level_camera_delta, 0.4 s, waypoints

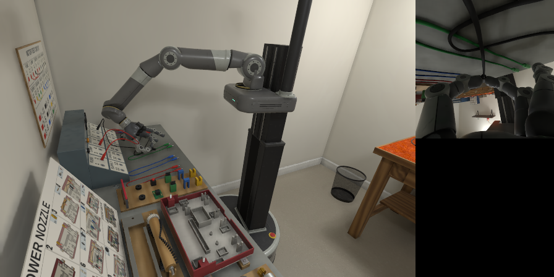R -268 569 1048, 69 72 -2, 19 -16 97, 4, tips 0 -17 158, 30 106 171, 0 10 161, -30 106 170. Base. Camera 609, 3 43 90, 100 -6 0

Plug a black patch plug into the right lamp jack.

R497459495498503512496t500507497i500489505m500488494r500489505 B500500500
